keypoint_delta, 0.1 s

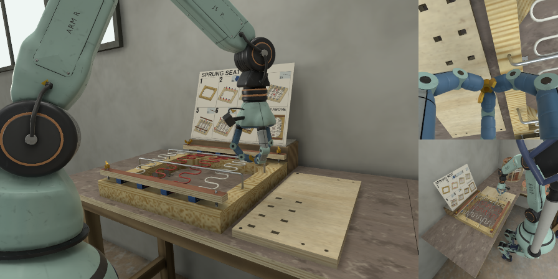R 106 176 622, 0 100 0, -20 0 98, 9, tips 0 -15 131, 10 6 131, -10 6 131. Base. Camera 283, -1 18 98, 100 4 0

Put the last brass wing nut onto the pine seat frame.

R478500483501500510499500490t500515490i482487483m519489482 B500500500
